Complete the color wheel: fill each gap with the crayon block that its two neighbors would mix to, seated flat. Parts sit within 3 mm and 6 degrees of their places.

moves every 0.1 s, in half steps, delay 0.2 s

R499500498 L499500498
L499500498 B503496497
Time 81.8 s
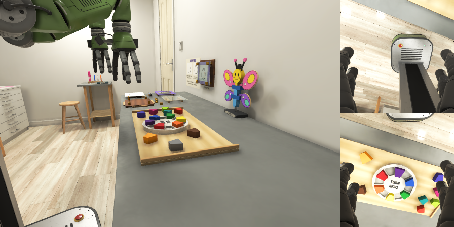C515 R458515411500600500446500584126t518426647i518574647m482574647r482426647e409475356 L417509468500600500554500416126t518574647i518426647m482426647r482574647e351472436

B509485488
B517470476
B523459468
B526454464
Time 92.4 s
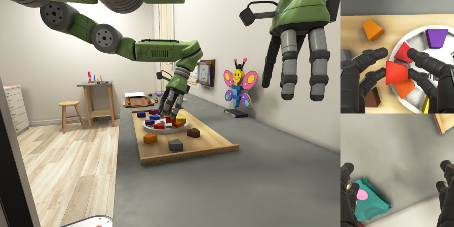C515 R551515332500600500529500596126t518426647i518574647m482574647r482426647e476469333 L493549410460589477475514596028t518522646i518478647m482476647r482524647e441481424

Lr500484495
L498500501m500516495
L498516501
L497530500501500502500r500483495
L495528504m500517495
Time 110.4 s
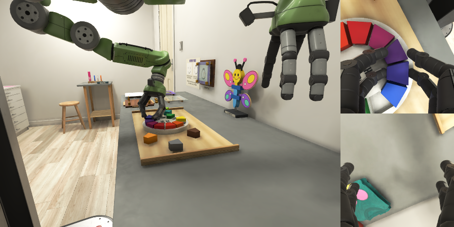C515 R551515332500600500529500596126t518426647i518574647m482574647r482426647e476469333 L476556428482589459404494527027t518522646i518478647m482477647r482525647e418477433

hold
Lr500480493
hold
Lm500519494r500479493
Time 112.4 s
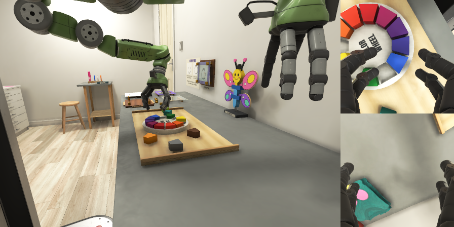C515 R551515332500600500529500596126t518426647i518574647m482574647r482426647e476469333 L482548444487590457404500530062t518539646i518461647m482462647r482539647e419474438

L538514589503504498500
L524522559
Re503498500 L510520530504502499500e523512521
L503510510
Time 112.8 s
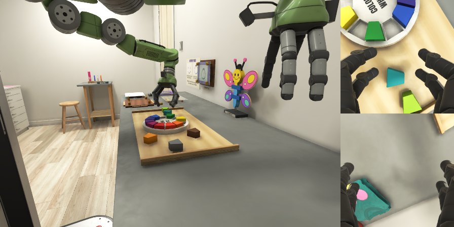C515 R551515332500600500529500596126t518426647i518574647m482574647r482426647e476469333 L491551465486589457405500532062t518539646i518461647m482461647r482539647e436469453

hold
hold
hold
hold
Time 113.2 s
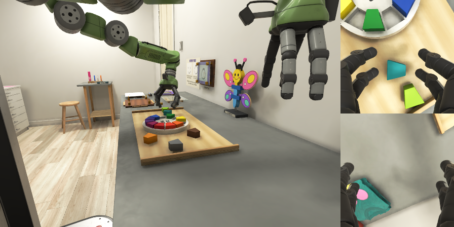C515 R551515332500600500529500596126t518426647i518574647m482574647r482426647e476469333 L493553467485590459406500533062t518539646i518461647m482461647r482539647e439471455

L496514498t500497500i500503500m500503500r500497500
L496528498t500491500i500509500m500509500r500491500
L496530498t500488500i500512500m500512500r500488500
L499522498499500498500t500488500i500512500m500512500r500488500
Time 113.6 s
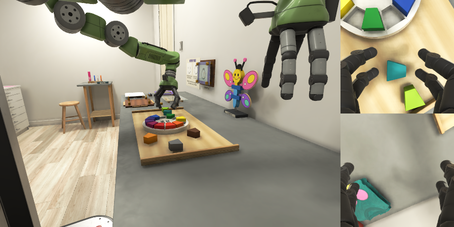C515 R551515332500600500529500596126t518426647i518574647m482574647r482426647e476469333 L492555467485590459406500533060t518538646i518462647m482462647r482538647e439471455

L499512498t500498500i500502500m500502500r500498500
Lt500495499i500508498m500508498r500492498
Lt500498500i500503500m500502500r500498500
Lt500495500i500505500m500505500r500495500
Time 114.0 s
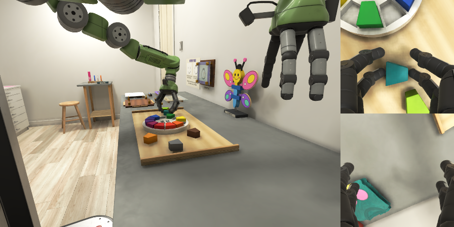C515 R551515332500600500529500596126t518426647i518574647m482574647r482426647e476469333 L493559467486590458406500533038t518527647i518473647m482472647r482528647e440473456

Lt500499500i500501500m500502500r500498500
Lt500495498i500509497m500510497r500490497
L497496500t500491496i500515494m500517494r500483494
L496476498t500489496i500517494m500519493r500481493
L495454496500496500500i500511496
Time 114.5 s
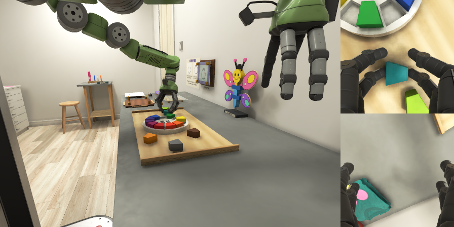C515 R551515332500600500529500596126t518426647i518574647m482574647r482426647e476469333 L493559467486590458406500533028t518523646i518478646m482475646r482525646e440473456

L496452491499470498500t500497499r500482494
L497462482499442496500t500509504i500485506m500502501r500498501
L494472475499426496500e423526462
Re503498500 L495476469499420496500i500486505m500503501r500497501e416530453
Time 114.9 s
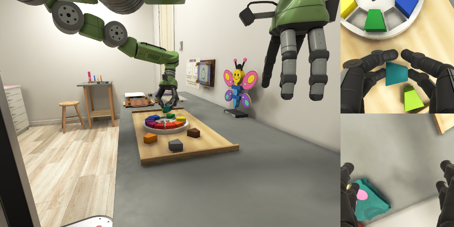C515 R551515332500600500529500596126t518426647i518574647m482574647r482426647e476469333 L493552466490590458403501525003t518512642i518494640m482476646r482524646e436472454

L495484466499418496500
L495492466499418496500m500505500r500495500
L495496466501418494500r500494499
L495496466502418493500m500506499
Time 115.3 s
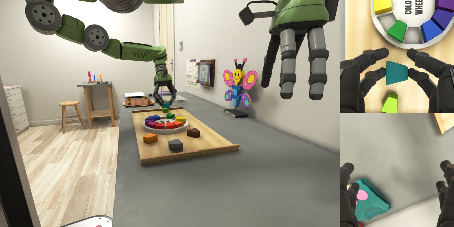C515 R551515332500600500529500596126t518426647i518574647m482574647r482426647e476469333 L493548460517590460405504470027t518522646i518479646m482475647r482525647e418477444

L494498465504418495500r500494498
L492500466503418498500m500507498r500493498
L494502468503418498500
L493502470505418496500m500508497r500493498
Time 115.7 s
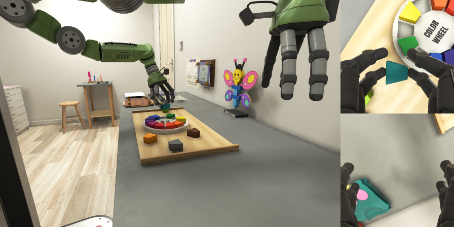C515 R551515332500600500529500596126t518426647i518574647m482574647r482426647e476469333 L493547454539590479438508422028t518522646i518478646m482475648r482524648e401481431

L493504470505420496500m500508497r500492498
L492506472504426499500m500509497
L493508480504440499500m500509497r500491497
L496508491502456499500
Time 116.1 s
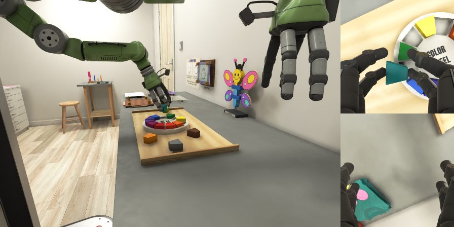C515 R551515332500600500529500596126t518426647i518574647m482574647r482426647e476469333 L492548448544589507492512401028t518522646i518478646m482476647r482524647e390480425

L498506497502476499500m500510497r500490497
L497502500500492500500
hold
Lm500511497r500489497
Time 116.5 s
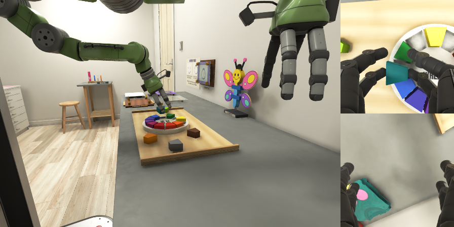C515 R551515332500600500529500596126t518426647i518574647m482574647r482426647e476469333 L491549445540589523524514404028t518522646i518478646m482476647r482524647e390480424

L497502500e500512500
L500516500500502500500e503516500
L502530499m500512496r500488496
L502526499
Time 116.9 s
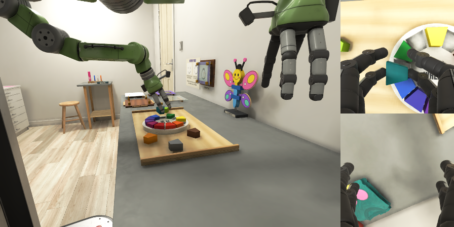C515 R551515332500600500529500596126t518426647i518574647m482574647r482426647e476469333 L491549445540589523525514404028t518522646i518478646m482476647r482524647e390481424

L499520496m500513496r500487496
L500508490
L499502486
L500500490m500514496r500486496
